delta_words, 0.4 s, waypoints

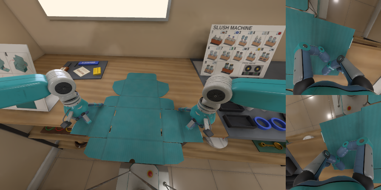R 234 414 174, 6 99 -12, -47 13 87, 61, tips 0 23 85, 19 0 91, 0 98 106, -19 0 91. L -276 417 207, -7 99 -10, -58 -12 -80, 64, tips 0 -24 85, 19 0 91, 0 -101 104, -19 0 91. Base. Head 4 49. Camera 1219, 0 76 65, 100 0 0

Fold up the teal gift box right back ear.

R up 5 away 3 tipaway 0 close 2t500500501i500500500m500499501r500500500 L left 1 up 5 near 1 tipaway 0 close 3t500500501i500500501m500502503r500500500 B500500500 E501499
